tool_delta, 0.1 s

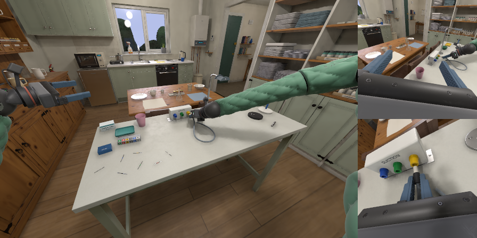R 90 416 688, -42 60 68, 91 23 36, 14. L -403 155 473, 58 7 81, 79 20 -58, 110. Camera 464, 0 53 84, 100 0 0

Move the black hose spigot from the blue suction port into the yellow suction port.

R501499502500500500486 L500500500500500500500
